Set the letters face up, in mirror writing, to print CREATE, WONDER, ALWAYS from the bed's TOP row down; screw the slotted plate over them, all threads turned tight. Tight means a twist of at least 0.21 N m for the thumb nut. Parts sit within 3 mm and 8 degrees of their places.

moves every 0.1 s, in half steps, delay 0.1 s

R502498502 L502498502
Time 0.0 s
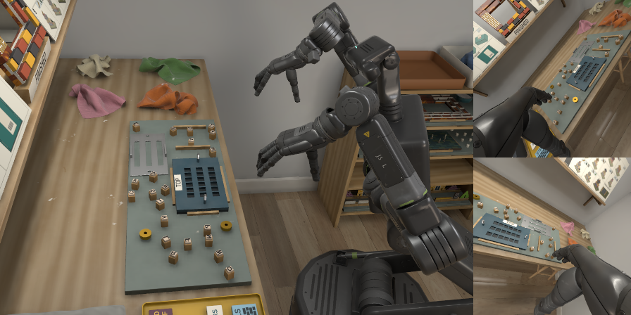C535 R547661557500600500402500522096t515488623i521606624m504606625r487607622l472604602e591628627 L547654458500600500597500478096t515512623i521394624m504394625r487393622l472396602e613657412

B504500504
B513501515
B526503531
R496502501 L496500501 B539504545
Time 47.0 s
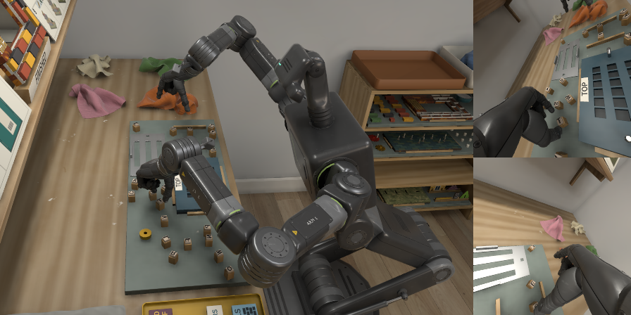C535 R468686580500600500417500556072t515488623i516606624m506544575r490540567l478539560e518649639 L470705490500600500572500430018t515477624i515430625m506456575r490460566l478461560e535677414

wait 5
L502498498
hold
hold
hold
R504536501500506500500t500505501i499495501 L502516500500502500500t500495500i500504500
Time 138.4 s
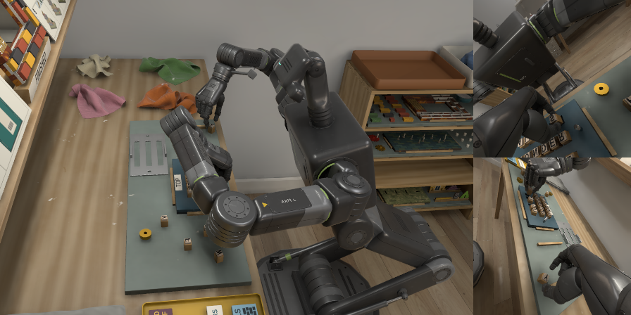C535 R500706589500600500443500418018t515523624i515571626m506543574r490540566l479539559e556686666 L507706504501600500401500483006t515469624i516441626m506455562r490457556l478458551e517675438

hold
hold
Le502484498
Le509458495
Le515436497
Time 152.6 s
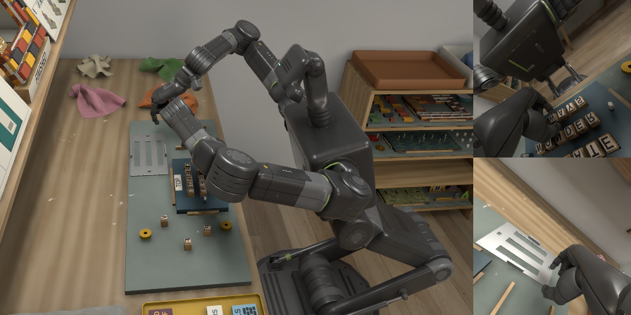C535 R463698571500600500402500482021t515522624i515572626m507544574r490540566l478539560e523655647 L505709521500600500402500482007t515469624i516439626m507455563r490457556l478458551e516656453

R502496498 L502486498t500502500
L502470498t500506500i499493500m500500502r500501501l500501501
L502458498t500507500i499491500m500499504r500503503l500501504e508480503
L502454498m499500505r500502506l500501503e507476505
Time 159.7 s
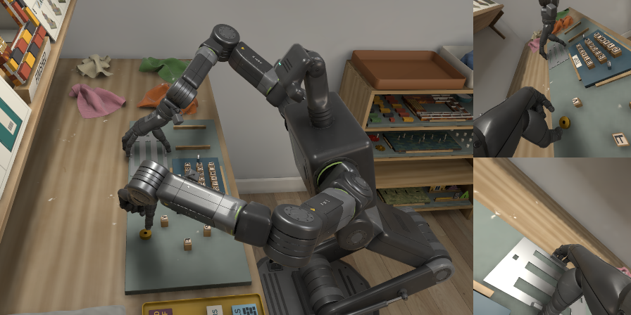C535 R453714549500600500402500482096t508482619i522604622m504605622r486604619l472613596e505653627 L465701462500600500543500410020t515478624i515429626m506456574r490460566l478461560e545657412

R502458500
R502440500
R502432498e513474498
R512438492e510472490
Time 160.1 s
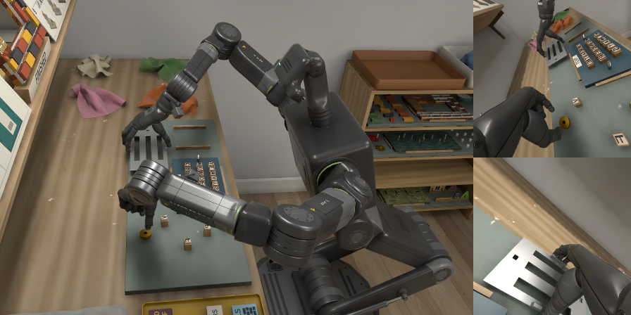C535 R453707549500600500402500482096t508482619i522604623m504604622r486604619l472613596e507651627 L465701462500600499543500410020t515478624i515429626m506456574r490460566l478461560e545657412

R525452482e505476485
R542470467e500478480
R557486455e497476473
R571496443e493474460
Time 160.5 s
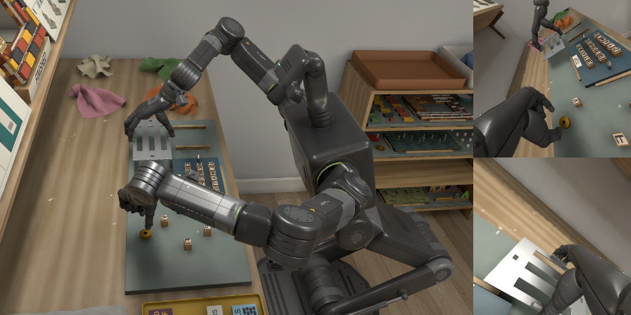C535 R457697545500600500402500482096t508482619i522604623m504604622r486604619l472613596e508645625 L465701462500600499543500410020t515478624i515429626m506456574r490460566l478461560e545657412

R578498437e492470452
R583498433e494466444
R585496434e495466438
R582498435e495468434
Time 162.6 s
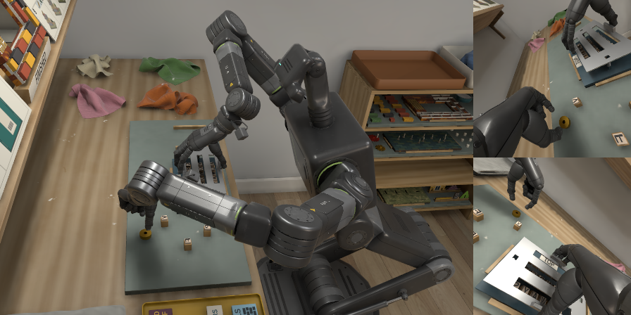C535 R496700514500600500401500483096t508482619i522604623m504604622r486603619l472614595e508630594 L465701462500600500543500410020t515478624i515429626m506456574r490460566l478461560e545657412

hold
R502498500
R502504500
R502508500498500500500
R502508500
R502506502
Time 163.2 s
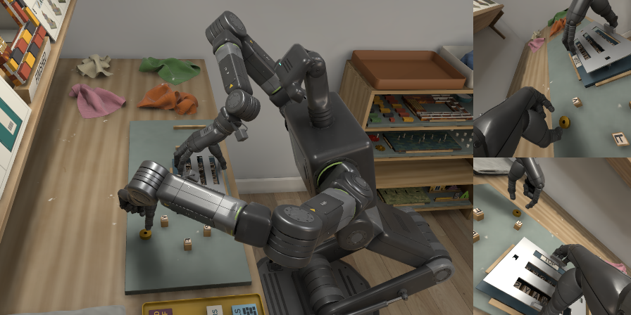C535 R496701514500600500401500483096t508482619i522604623m504604622r486603619l472614595e507630594 L465701462500600500543500410020t515478624i515429626m506456574r490460566l478461560e545657412

R504506503
R504508503
R502508502
R502508502
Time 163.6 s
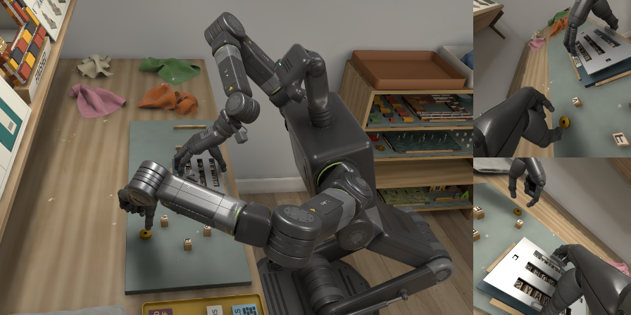C535 R496703514500600499401500483096t508482619i522604623m504604622r486603619l472614595e507631593 L465701462500600500543500410020t515478624i515429626m506456574r490460566l478461560e545657412

R502508502
R502510500
R502508502
R502504502
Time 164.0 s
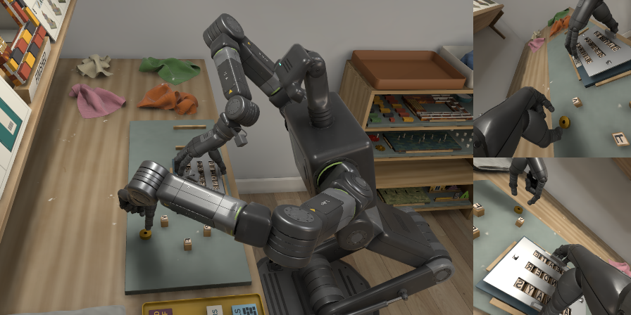C535 R496705514500600499401500483096t508482619i522604623m504604622r486603619l472614595e506632593 L465701462500600500543500410020t515478624i515429626m506456574r490460566l478461560e545657412

R502502502
hold
hold
R502498502
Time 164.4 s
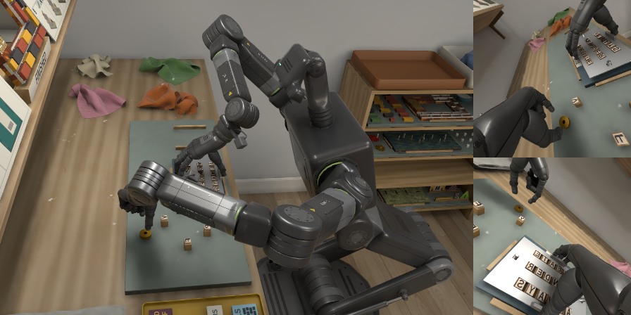C535 R496706514500600499401500483096t508482619i522604623m504604622r486603619l472614595e505633592 L465701462500600500543500410020t515478624i515429626m506456574r490460566l478461560e545657412

hold
Rt499502500i500499500m500499500r500498500l500501500
Rt500499500i500501500m500501500r500501500
Rt500499499m500501499l500501499
R502498502t500498499i500502500m500502499r500502500
Rt500498498i500502500m500503498r500502500l500503498
Rt500497498i500503500m500504498r500503500l500503497
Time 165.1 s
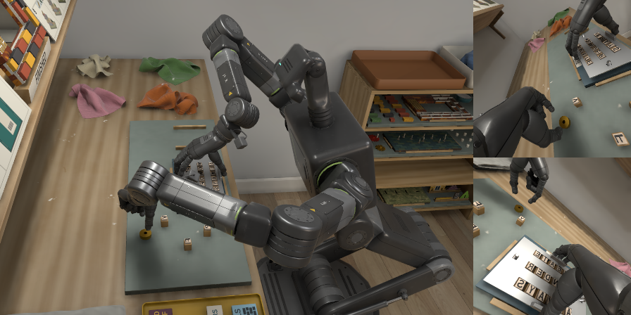C535 R496706514500600500401500483096t508480619i522606622m504606621r486605619l472615594e505633592 L465701462500600500544500410020t515478624i515429626m506456574r490460566l478461560e545657412

Rt502494497i500508498m500513494r500510497l499507493
Rt505493496i499511494m500514494r501514494l499505495
Rt504497498i499510493m500511496
Rt506500500i499505495m500504499r501506497l500500499
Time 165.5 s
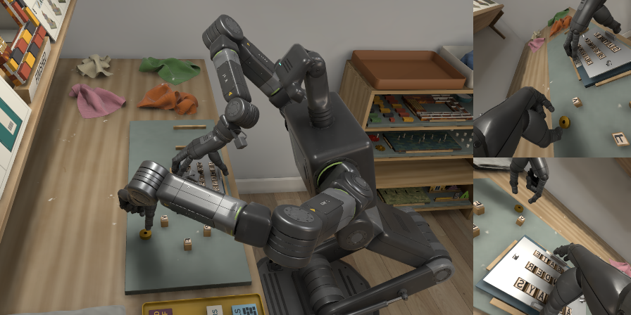C535 R496706514500600500401500483096t510474615i522614620m504617616r487615616l471620589e505633592 L465701462500600500543500410020t515478624i515429626m506456574r490460566l478461560e545657412

Rt503502501i500502498m500500502l501498502
Rm500498503l501497503
Rt499501499r500499500l501497503
Rt500501500l501497503
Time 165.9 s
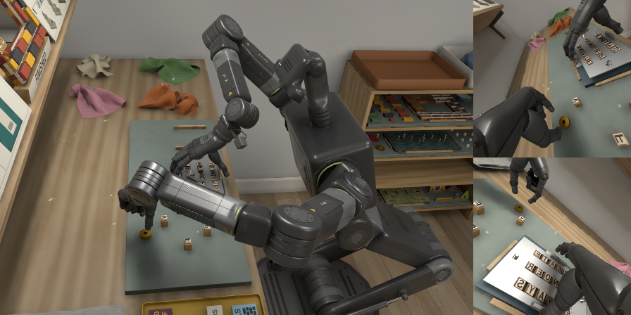C535 R496706514500600500401500483096t515474615i521619616m504621616r487621613l471619590e505633592 L465701462500600500543500410020t515478624i515429626m506456574r490460566l478461560e545657412

hold
Rl500499501
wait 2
R502492502t500499500
R502486502
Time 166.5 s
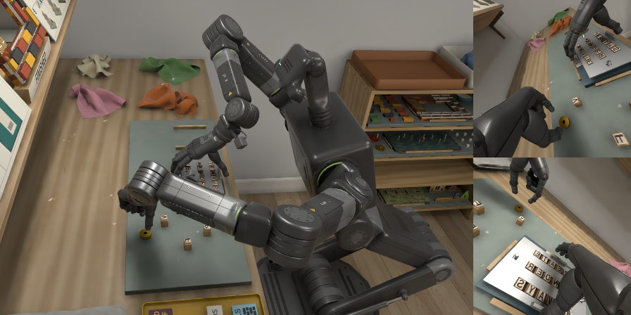C535 R496706514500600500401500483096t515475616i521619616m504620617r487620613l472616593e505633592 L465701462500600500543500410020t515478624i515429626m506456574r490460566l478461560e545657412

R502472502e511488506
R502456502
R502458500
R502478502
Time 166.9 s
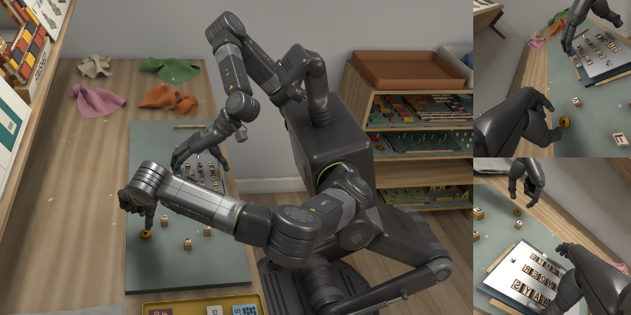C535 R496700514500600499401500483096t515475616i521619616m504620617r487620613l472616593e507630594 L465701462500600500543500410020t515478624i515429626m506456574r490460566l478461560e545657412

R502494502
hold
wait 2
Lt500504501i500494501m500500505
Lt500515502i502484502m499494525
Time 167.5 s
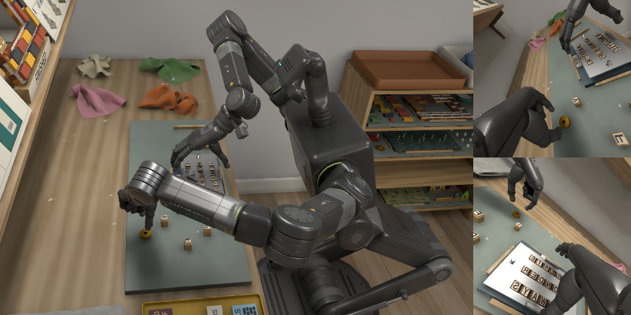C535 R496699514500600500401500483096t515475616i521619616m504620617r487620613l472616593e508630594 L465701462500600500543500410020t515478624i515429626m506456574r490460566l478461560e545657412

Lt500526501i505473500m498470545
Lt500529498i507474498m500447544
Lt500521496m503449527
Li503492498m500466507
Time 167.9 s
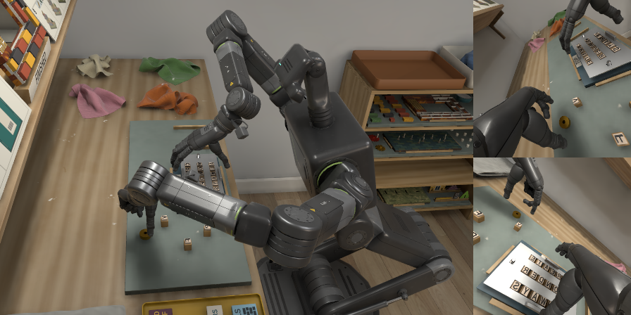C535 R496699514500600500401500483096t515475616i521619616m504620617r487620613l472616593e508630594 L465701462500600500543500410070t515502626i520402626m506432618r490460566l478461560e545657412

Lt500504499i502497499m500482500
hold
hold
Lm500499500
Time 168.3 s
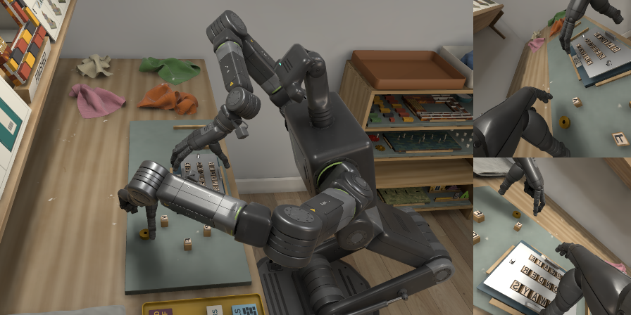C535 R496699514500600500401500483096t515475616i521619616m504620617r487620613l472616593e508630594 L465701462500600500543500410096t515513623i523395625m506395625r490460566l478461560e545657412

hold
Rt500502501i500498502m500499500r500498501
Rt500505504i501493505m501495503r500478505l500490507
Rt500510506i502491507m502491506r501435491l503457513
Rt501511506i502490506m502489507r502426462l507429493
Rt500509504i501492504m502491505r502447453l506436465
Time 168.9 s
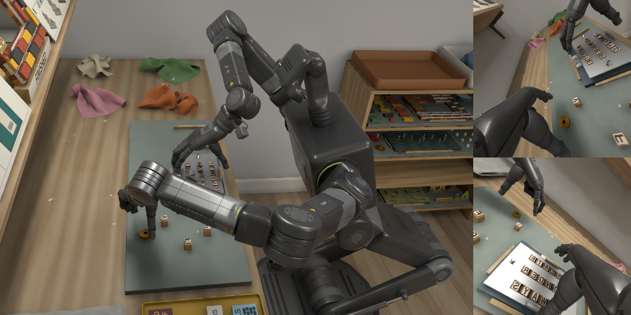C535 R496699514500600500401500483096t515479619i522614620m505615620r488593618l472602602e508630594 L465701462500600500543500410096t515512623i524396625m506394625r490460566l478461560e545657412

Ri501495502r502481465l508466454
Rr501497487l503493472
Rl500499492
R502496500500496500500t500503501i500492501m500496500r500500495l500500497 Lt500497501i500504501m500503500
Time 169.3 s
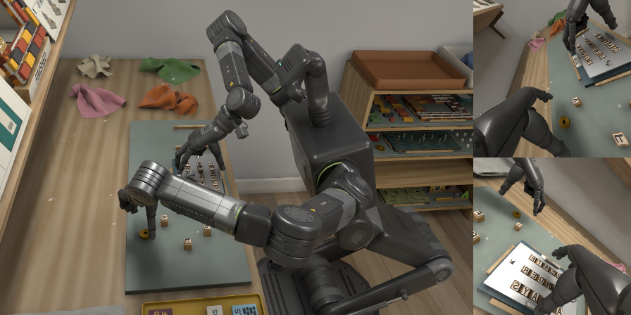C535 R496699514500600500401500483096t515488623i524606624m507607625r490540571l479539563e508630594 L465701462500600500543500410096t515512623i524396625m506394625r490460566l478461560e545657412

R505492493502486500500t500508501i500487501m500491500 Lt500492502i500509501m500509500
R509488481500472500500t500512501i500485501m500488500 Lt500489501i500511500m500512500
R518490469500450500500t500511500i500487500m500488500 Lt500488501m500512500
R521494459500432500500t500511500i500487500m500488500e479528515 Lt500490500i500507499m500512500
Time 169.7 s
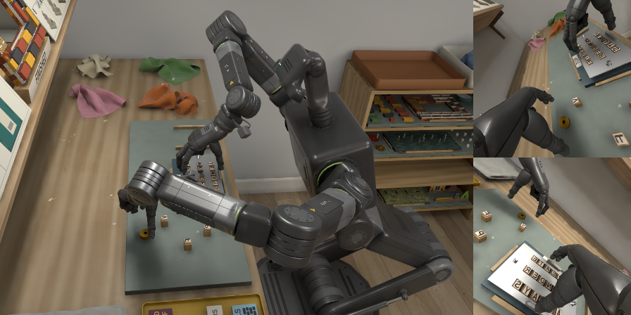C535 R497698512500600500404500474086t515495624i524594625m506598625r490540567l479539560e507631595 L465701462500600500543500410086t515505625i523405626m506402625r490460566l478461560e545657412

R527498448500418500500t500512500i500488500m500488500e474536512 Lt500490500i500511500m500512500
R530498442498408500500t500514500i500495500m500488500e467548504 Lt500490500i500512500m500512500
R533500439498404500500t500511500i500495500m500490500 Lt500490500i500511500m500510500
R531496438498404500500t500503500m500499500r500501499l500500499 Lt500491500i500505500m500505500
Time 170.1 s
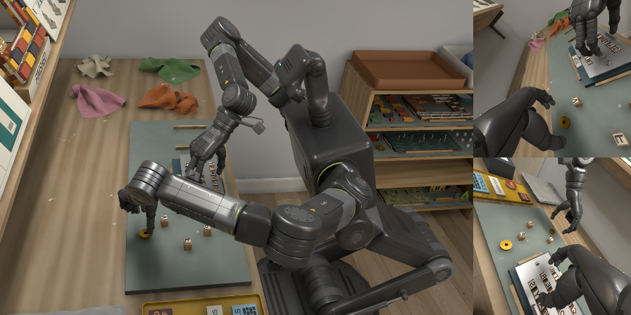C535 R502698502500600501431501427057t515510624i524580625m506583625r490540567l479539560e502637597 L465701462500600500543500410060t515492625i523417626m506416625r490460566l478461560e545657412

R532498437500402500500m500498500 Lt500501500i500501500
R532498437498402500500t500499500i500499500 Lt500496499i500504499m500504499r500500499l501500499
R531500438498404500500t500506500i500498500m500495500r500500499 Lt500498500i500501500m500502500r500499500l501500500
R530498442498404500500t500502500i500499500m500498500r500500501e472574416 Li500502500
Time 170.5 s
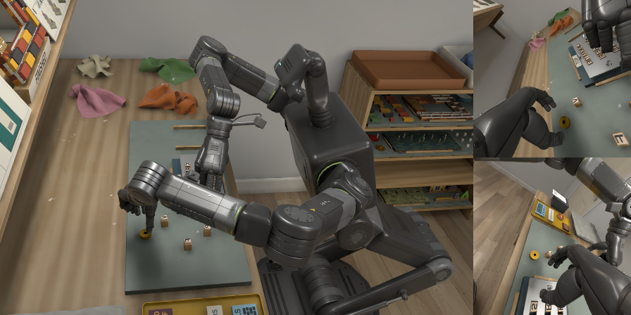C535 R508697489500600501492501400050t515513624i524577625m506579625r490540566l478539559e494651590 L465701462500600500544500410050t515487625i523422625m506422625r490460566l478461559e545657412

R530498446500410500500t500503500i500498500r500499500e484564406 Lt500492499i500503500m500503499r500500498l500500499
R527500452498422500500i500501500r500500501e496552410 Lt500499500i500499500m501499500r500500501l500501500
R520512465498442500500 Li500499500r500500501
R514522478498462502500 Lr500500501l500500501
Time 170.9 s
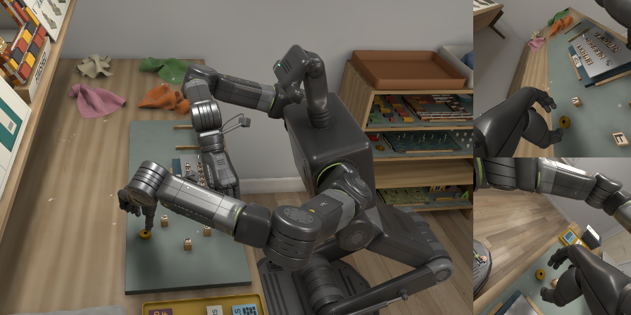C535 R514697477501600500551500414044t515517624i524575625m506577625r490540566l478539559e490664572 L465701462500600500543500410040t515480624i523425625m506425625r490460565l479461559e545657412

R507520493500482502500
hold
R500498502
hold
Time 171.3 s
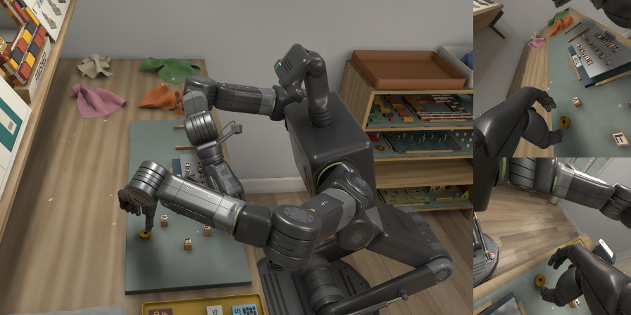C535 R515701474500600500565500424045t515517624i524577625m506577625r490540566l478539559e491668566 L465701462500600500543500410044t515483625i523424625m507423625r490460566l478461560e545657412

Lt500498500m500501500
R502514502500504500500t500505500i500495500m500495500 L502514502500508500500t500494500i500505500m500505500
R502540500500510500500 L500540502500520500500
R502558500500512500500t500505500i500495500m500495500 L500558502500526500500t500494500m500505500
R500554502500512500500t500504500i500495500m500495500 L500554502502522500500t500495500i500504500m500505500
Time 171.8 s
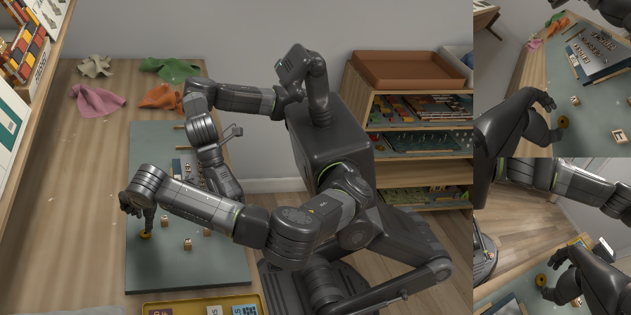C535 R516704474500600500563500422038t515520624i524573625m506574625r490540566l478539559e490670566 L465704462500600500538499407036t515478625i523427625m507427625r490460566l478461560e544659412

R502536502t500504500i500495500m500495500e496512510 L502536502502514500500t500495500i500504500m500505500
R502518502t500504500i500495500m500495500 L504518503500508500500t500495500i500504500m500505500
R504506503t500504500i500495500m500495500 L504504503t500495500i500504500m500505500
Rt500504500i500495500m500495500 Lt500501500i500504500m500505500
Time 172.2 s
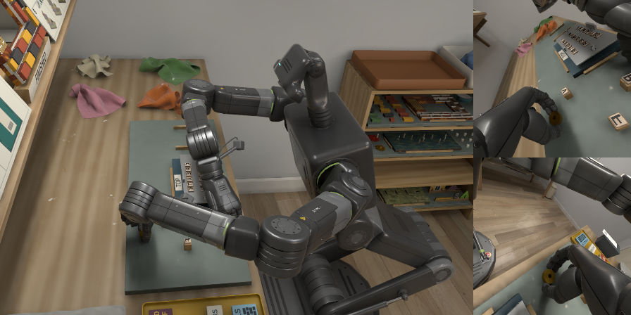C535 R515713474500600500558500419028t515525624i524567625m506568625r490540566l478539559e489673568 L465713462500600500527500404026t515473625i523432625m507432625r490460566l478461560e541665412

Rt500502500i500498500m500495500 Lt500498499i500501500m500501500
Rm500499500 Lt501490497i500502499m499503498r500500499l500500499
Rt500509498i499497499m500498499r500500499 Lt501482495i499504499m499504498r500500497l501500497
Rt501515496i499493498m500495497r500500497l501501498 Lt501481494i499507498m499507497
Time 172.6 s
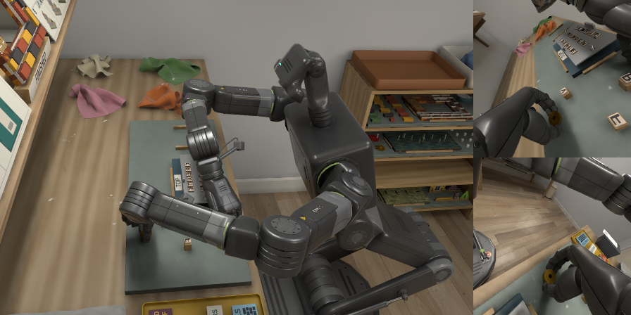C535 R515713474500600500559500419024t515526625i524565626m506564626r490540566l478539559e489673568 L465713462500600500527500404024t515473624i524433625m507434625r490460566l478461560e541665412

Rt502519495i499491498m499493497 Lt501484495i499508498r500500497
R502496502t502517495i499491497r500500497l501501497 L502496502i499509497m500508497r500500497l501499497
R502488502t502517495i498490497m499492497r500500497 L502488502
R502478502r500500497l500500498 L502478502t501485496r500500497
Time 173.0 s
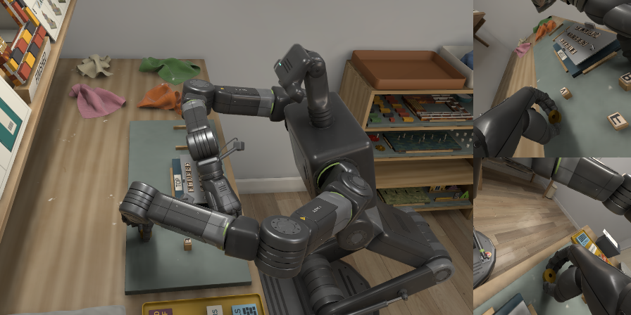C535 R515713474500600500559500419021t515528624i524565626m506564625r490540564l479540557e489673568 L465713462500600500527500404021t515470624i524433625m506434625r490460562l479461556e541665412

R502464502r500500497l500500498 L502462502i499509498r500500497l500500498
R502450502 L502450502e501478508
R498440512498494500500r500500497l500501498 L505440505500494500500r500499497l500500498e505468507
R493440527500482500500 L510438510500488500500
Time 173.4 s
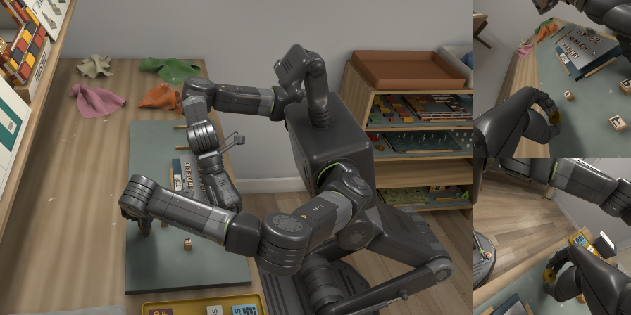C535 R515707474500600500559500419021t515528624i523565625m505563625r490540560l479540554e490670568 L465707462500600500527500404021t515470624i524433625m506435625r490460559l479460553e541662413

R484450554500464500500 L519450518500478500500
R476466577500446500500r500501498l500501498 L528464525500466500500r499499499l500499499
R466482602500430500500e491524531 L537480531498454500500
R461492619500418500500e492520535 L542490536498448500500
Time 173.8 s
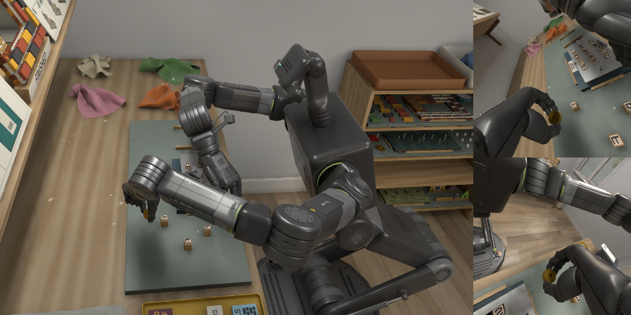C535 R512698483500600500575500434021t515528624i523565625m505563625r490540558l478541553e489670571 L468698465500600500541500409021t515470624i524433625m506435625r490459557l479460552e546656412

R459496627502412500500r499501499e494518533 L544496538500446500500r500498499l500499499
R459498627502410500500e498496534 L544498540502444500500e540470493
R459500627502410500500e503466543 L546498541502444500500e529480495
R459498629502410500500r500502499e509440552 L546496541500442500500e518486499
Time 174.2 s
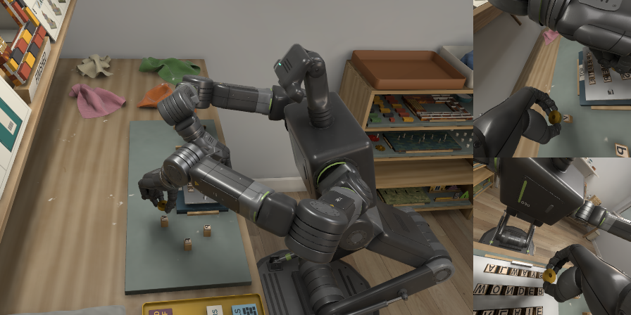C535 R504697507500600499599500486021t515528624i523565625m505563625r490542556l478542551e488673578 L476697472500600500571500430021t515470624i524433625m506435625r490457556l478458551e556650409

R462498621502414500500e521414552 L544496538500444500500e508488503
R464498611502422500500e538386549 L544496538500442500500e494488509
R472500590502438498500e542394536 L544496538500442500500e483486515
R480508568502456498500e530434524 L544498538500442500500e473480526
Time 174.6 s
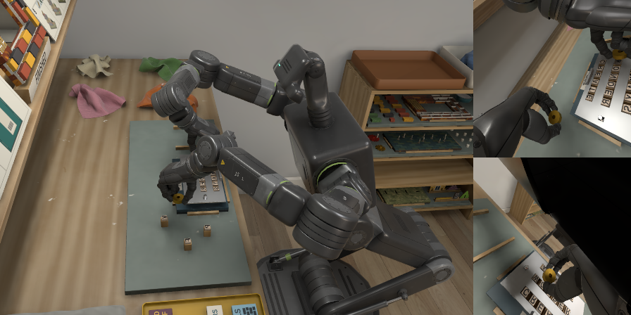C535 R495697530500600499590501544021t515528624i523565625m505563625r490543556l478542551e492656590 L485697480500600500593500462021t515470624i524433625m506435625r490457556l478458551e559647410

R489516541502474500500e514472511 L542500538500444498500e465476535
R495518519502488500500e508486501 L540498540500444498500e460470544
R499512506 L542498538500446500500e460464552
R502504502 L538496535500450500500e459472550
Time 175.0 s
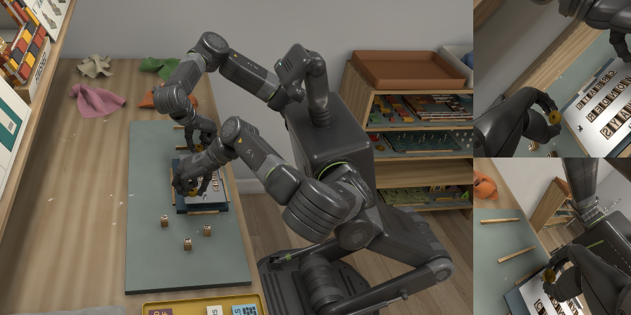C535 R492700540501600499578500563021t515528624i523565625m505563625r490543556l478542551e496647593 L494697487500600500600500501021t515470624i524433625m506435625r490457556l478458551e553642416

L532500528500460500500e462482544
L523510520500472498500
L514514511500484500500
L507516505
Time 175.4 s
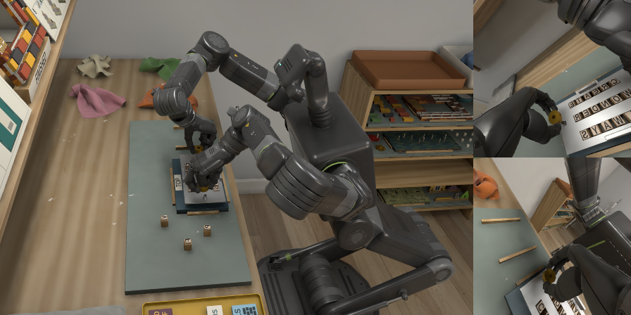C535 R492700540501600500578499563021t515528624i523565625m505563625r490543556l478542551e496647593 L500698493500600500596500529021t515470624i524433625m506435625r490457556l478458551e546637425

L504512503500498500500
hold
R502498500
Rt501517495m501493498
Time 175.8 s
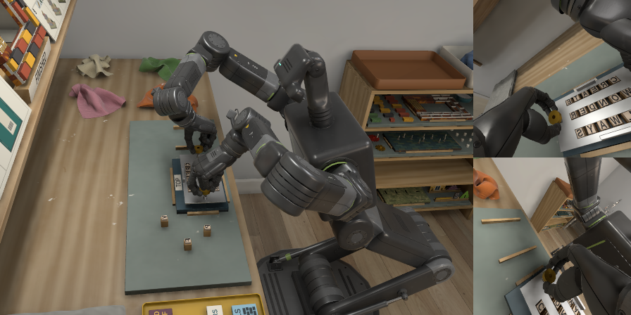C535 R492700540501600500578499563021t515528624i523565625m505563625r490543556l478542551e496647593 L500701493500600500595500532021t515470624i524433625m506435625r490457556l478458551e544637426

hold
hold
Lt500485496m500507498
R502500500500500502500 L502500498
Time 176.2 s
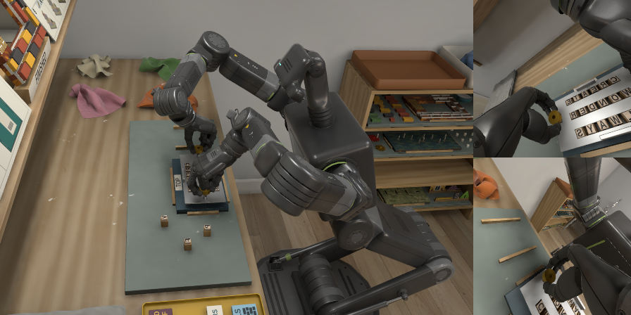C535 R492700540501600500578499563021t514528624i524565625m507564625r490543556l478542551e496647593 L500701493500600500595500532021t515470624i524433625m506435625r490457556l478458551e544637426

R502502498 L504502499
R503504496 L504504499
R502508498 L502506500
R502510500 L502510500
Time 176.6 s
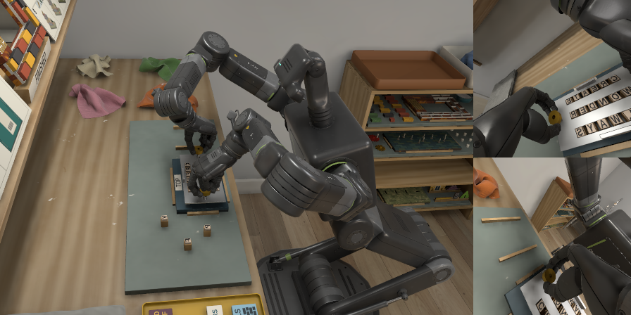C535 R492701539500600500578500563021t514528624i524565625m507564625r490543556l478542551e496647593 L501701493500600500595500532021t514470624i524434625m506435625r490457556l478458551e544638426

R502510502 L502510500
R502508500 L502510500
R502506500 L502506500
R502504500
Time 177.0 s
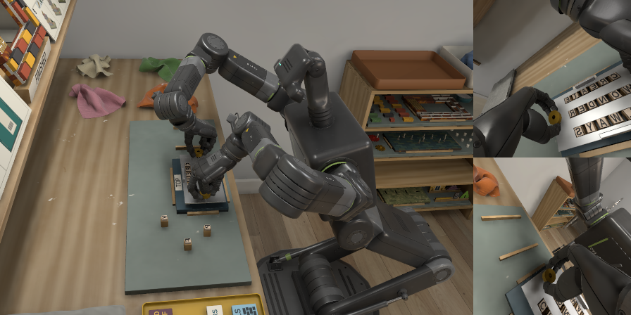C535 R492703539500600500578500563021t514528624i524565625m507564625r490543556l478542551e495648593 L501704493500600500595500532021t514470624i524434625m506435625r490457556l478458551e543639426

L502498500
hold
hold
R500498500500526500500t503520494i498487496m499491496e503496507 L502498500500516500500t502481494i498511497m500508497
R500498500500554500500t504530488i498482494m499486493 L502498500500536500500t504470488i498516495m500513494l500500501
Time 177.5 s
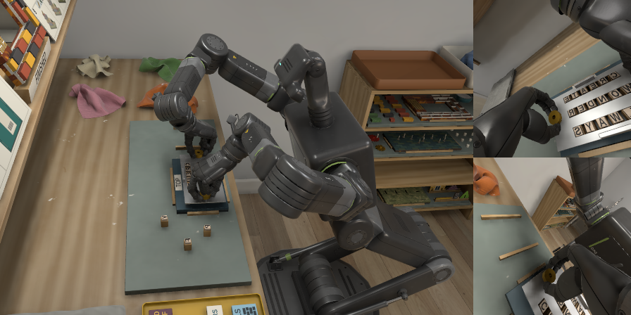C535 R492704539500600500578500563021t514528624i524565625m507564625r490543556l478542551e495648593 L501704493500600500595500532021t514470624i524434625m506435625r490457556l478458551e543639426

R500498500500586500500t504532487i497481493m499485493e508498546 L500500500502564498500t504469487m500514494e533544439
R500498502500604502500t505532487m499484493 L500500500502586498500t504468487i498518494m499515494
R500498502500616502500e515518590 L500498500502598500500i497518494l501500500
R500498502498620500500e510548603 L502498500500600502500t504468486
